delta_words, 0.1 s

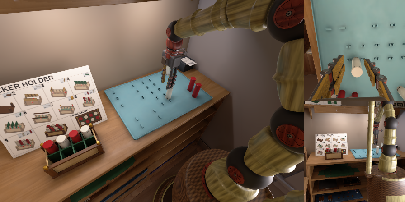R 118 499 637, -1 100 0, -55 0 83, 50. Base. Camera 1458, 5 72 69, 100 -7 0

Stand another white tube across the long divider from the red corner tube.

R right 28 down 4 away 24 tipright 1 B500500500
